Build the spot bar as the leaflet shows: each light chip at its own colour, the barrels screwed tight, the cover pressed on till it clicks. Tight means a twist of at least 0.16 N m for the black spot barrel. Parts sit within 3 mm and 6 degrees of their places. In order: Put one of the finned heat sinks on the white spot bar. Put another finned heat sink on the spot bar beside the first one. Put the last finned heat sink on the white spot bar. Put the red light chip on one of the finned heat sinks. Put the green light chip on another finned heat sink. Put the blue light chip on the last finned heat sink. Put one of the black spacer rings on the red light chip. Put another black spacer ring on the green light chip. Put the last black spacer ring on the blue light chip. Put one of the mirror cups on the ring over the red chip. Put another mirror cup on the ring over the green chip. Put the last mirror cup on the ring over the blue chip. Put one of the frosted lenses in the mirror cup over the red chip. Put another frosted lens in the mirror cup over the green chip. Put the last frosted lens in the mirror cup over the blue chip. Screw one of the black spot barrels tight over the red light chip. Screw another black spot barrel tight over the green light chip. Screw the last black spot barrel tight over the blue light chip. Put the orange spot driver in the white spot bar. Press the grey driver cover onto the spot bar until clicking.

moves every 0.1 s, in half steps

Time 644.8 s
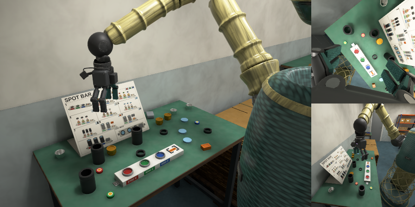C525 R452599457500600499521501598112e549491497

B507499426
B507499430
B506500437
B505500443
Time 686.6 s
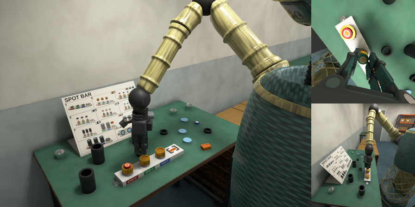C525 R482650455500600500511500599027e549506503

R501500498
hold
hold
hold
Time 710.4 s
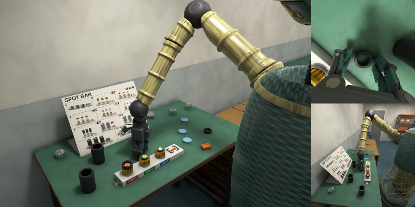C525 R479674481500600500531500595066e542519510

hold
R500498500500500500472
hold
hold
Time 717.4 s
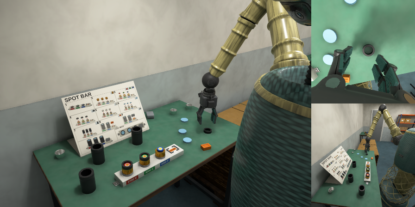C525 R570659531500600499600500509066e622494516

R533536534501520498500
R516530515503514499500
R504516505
hold
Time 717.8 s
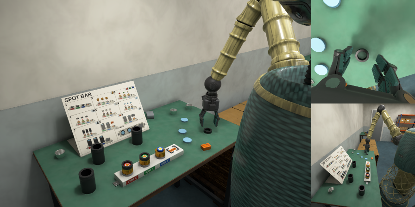C525 R573664534500600500600500500066e618496518

hold
hold
R498514496
R496528492
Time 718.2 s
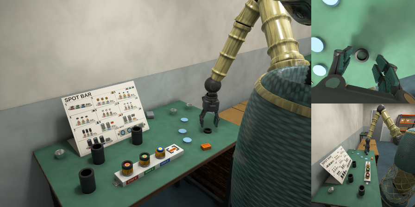C525 R573666534500600500600500500066e615496519

R494536494e453518517
R498538496e455522518
R499530497e459518511
R499520497e470512506
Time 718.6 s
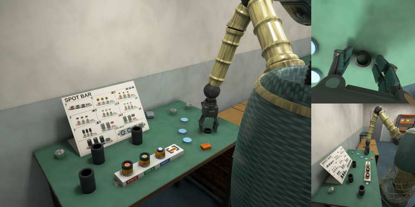C525 R572674533500600500600500500066e605500522

R499508497e483506503
Re494502501
hold
R500500500500500500472
hold
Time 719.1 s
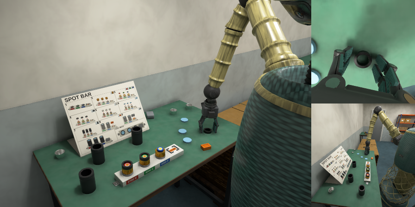C525 R572675533500600500600500500066e603501523

hold
hold
hold
hold
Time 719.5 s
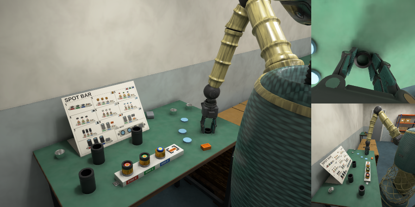C525 R572674533500600500600500500043e603501523

hold
hold
R499496497500500500494
R499482497500498500500
R496464495500494500500
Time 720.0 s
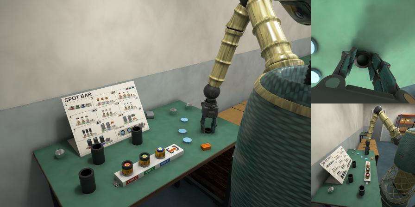C525 R572674533500600500600500500043e605500522

R479448481500482500500
R461442465500470500500
R446448452499466497500e520478477
R437458444498464499500e504486483
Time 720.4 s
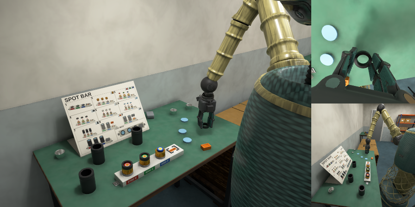C525 R565661526500600500598500520043e612494516

R433466441500462500500e492490487
R434470440499462502500e486494493
R433474439499464502500e479496496
R431476437499464502500e475500498
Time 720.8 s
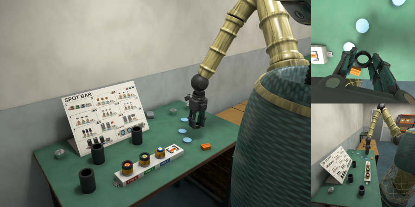C525 R550654513500600501588499547043e607491514

R429478436497462501500e469502499
R431478437497462501500e467504500
R431480437499464502500e465506498
R431480437499464502500e462508499
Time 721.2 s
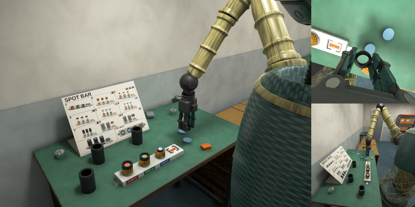C525 R535650500500600500571499570043e599491512

R429480436499464502500e460508500
R429480436497464501500e457510500
R429482436498462499500e453512498
R429484436499462502500e449512497
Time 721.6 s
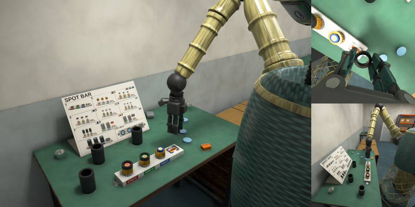C525 R520645486501600500548499588043e588493511

R429488436499464502500e443514496
R431494437499464502500e438516492
R438508442497466501500e435522493
R447518453497470501500e437524494
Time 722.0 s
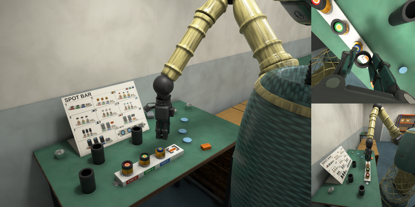C525 R505644473501600500522500597043e574496509

R467524471499480502500e453522498
R484524487499488502500e469516499
R495514497499494502500e487510501
R498506499500496500500
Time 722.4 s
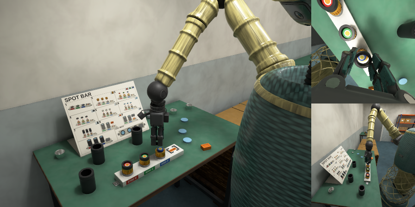C525 R500648469500600500511500599043e566499508

hold
hold
hold
hold
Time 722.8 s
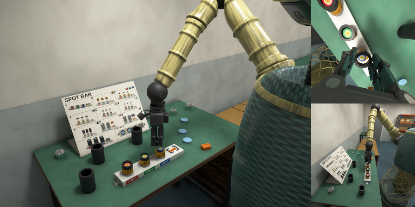C525 R500649469500600500510500599043e566500508

R507504497
R514508497
R516514498
R513518499
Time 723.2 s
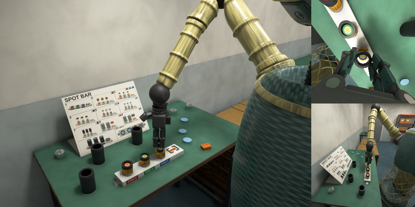C525 R503651468500600500510500599043e566499508

R507522500
R501520498
R500518500
R500514500e487508501
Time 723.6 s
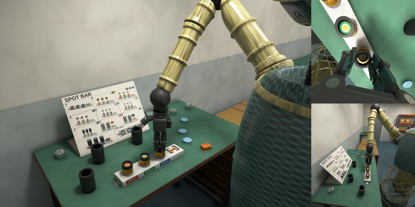C525 R503656468501600500510500599043e562500507

R500512500e491508503
R500512500e489506498
R500512500e489504498
R500510500e489504498
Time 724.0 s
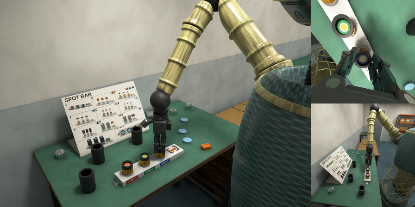C525 R503658468500600500510500599043e560502507

R501506498e494502498
hold
hold
hold
R498500499500500500515
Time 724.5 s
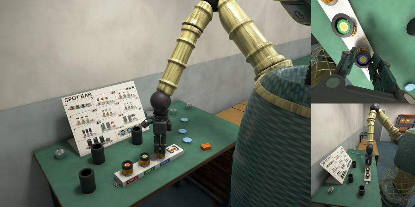C525 R503659468500600500510500599043e559502507

hold
hold
R500500500
R500498500500500500507
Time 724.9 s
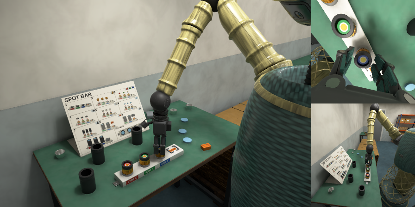C525 R503659468500600500511500599058e559502507

R500480500
R501462506
R507454526
R510456550e574496540
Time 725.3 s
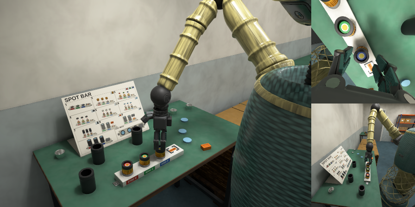C525 R504652471500600500510500599065e566500509

R515468579e584508554
R520480600e588518556
R523488606e583524552
R522494608e576526548
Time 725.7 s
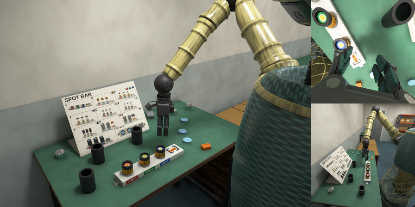C525 R508647491500600499510501599065e586503521

R521500610e568528543
R521504610e563532539
R521506610e559532537
R524504609503502499500e556532532
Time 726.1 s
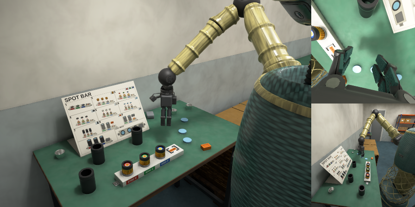C525 R512647515500600499510502599065e601511530

R522504608e552532527
R519504609503500499500e546534525
R519504609e542534523
R522504608e536532522
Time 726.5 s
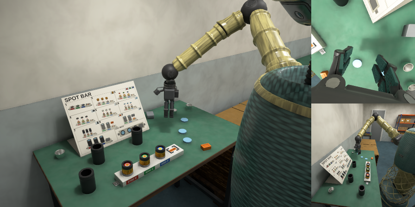C525 R517648539500600499511501599065e613519537

R522506608e532534521
R520506607e526534519
R521506610e521534519
R520508607e517534518
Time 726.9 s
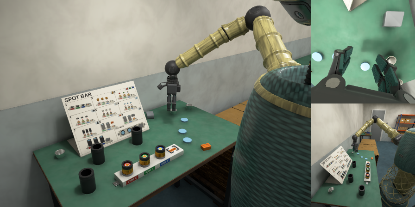C525 R522650563500600499511501599065e620527541

R520512607e509538518
R520520604e502538518
R517528593e493538517
R514536577e487534516
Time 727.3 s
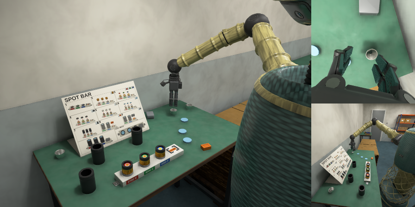C525 R526654585500600499511501599065e622535546

R508536549503500499500e487528513
R502530523e487518508
R499516504e492510504
hold
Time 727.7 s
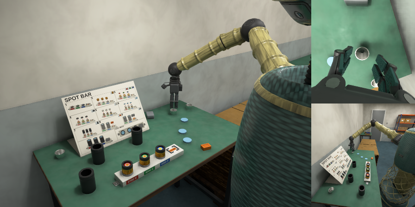C525 R528661593500600499511501599065e620540548

hold
hold
hold
hold
R497512498
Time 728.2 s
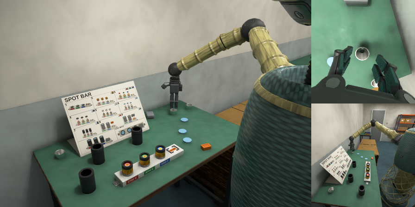C525 R528661592500600500511500599065e620540548

R496528495
R496538495
R498538496
R499530497
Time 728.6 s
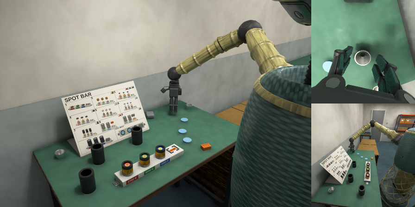C525 R527668592500600500511500599065e616543549

R499520497
R498510499
hold
hold
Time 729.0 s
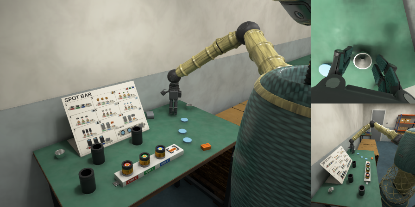C525 R527671592500600500511500599065e615544549

R501498498500500500472
hold
hold
hold
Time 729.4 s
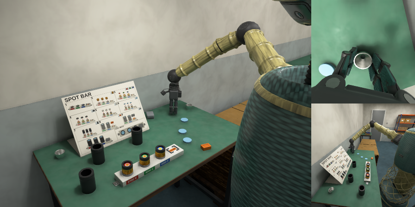C525 R527671592500600500511500599044e615544549

R499496497
R499480497
R497460491e513486494
R486446467e512472489
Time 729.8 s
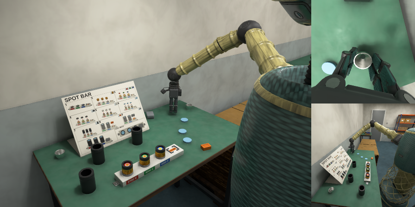C525 R527667591500600500511500599044e616542548

R477442441e504460483
R467448420e492452480
R461460407e482456481
R458470400e474460481
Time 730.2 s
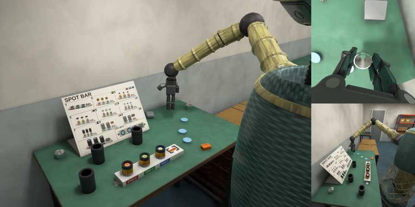C525 R520656575500600500511500599044e615532544

R461478400e470462480
R461480400e466464480
R458480397e459464478
R454482395e453466476
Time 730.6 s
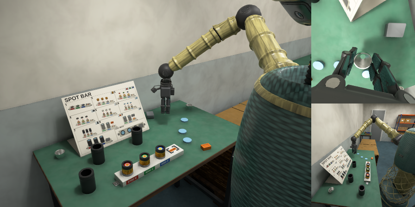C525 R511652553500600500511500599044e607523539

R455484398e452468475
R459484399e451468472
R459484399e449468471
R459482399e446468469
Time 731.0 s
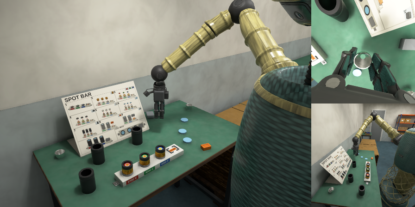C525 R502648531501600500511500599044e595516533

R458482397e444470465
R458484397e445472464
R458484397499500502500e442474461
R458482400e443474460
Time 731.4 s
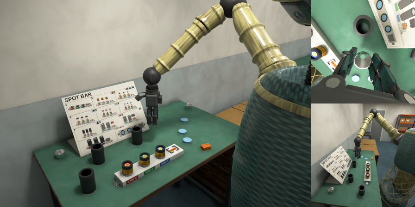C525 R493645508501600501511499599044e582509524

R458482397e441476456
R458484397e442478454
R459484399e443480452
R459484399e442482450
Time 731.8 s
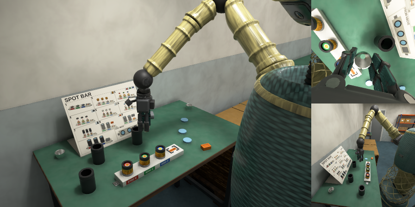C525 R484641486500600501511499599044e568503513

R458484400e443484448
R459486399e443486448
R459488399e444490446
R458492397e442492442
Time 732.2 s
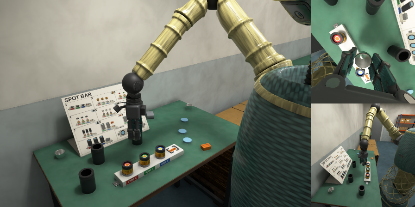C525 R474638463501600501511499599044e554500501

R460498401e442496442
R463508408e441502444
R469520424
R480526451
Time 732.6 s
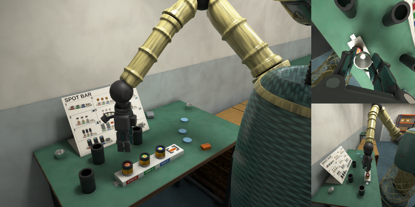C525 R467639446501600501511499599044e541500488

R491526477
R497518493
hold
R500500500
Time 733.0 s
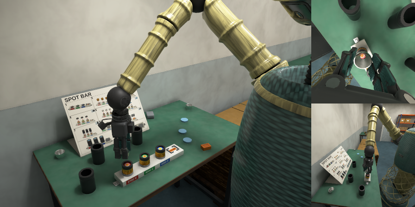C525 R465644441500600500511500599044e537502485

hold
hold
hold
R507506500
R513510499
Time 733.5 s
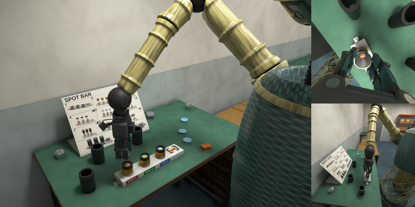C525 R466645441501600500511500599044e537502485

R514514497
R511518498
R506522499
R503522499
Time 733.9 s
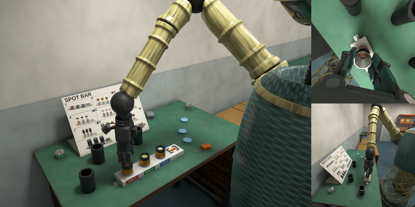C525 R468649440501600500511500599044e536502484

R500520500
R500516500e492512504
R500514500e494510506
R500514500e493506500
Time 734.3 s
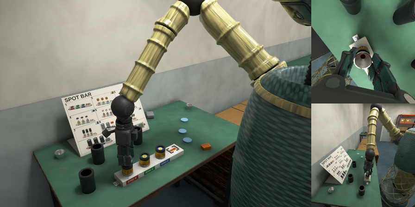C525 R468653441500600500511500599044e533505484

R501508498e494504498
Re498500499
R500502500
hold
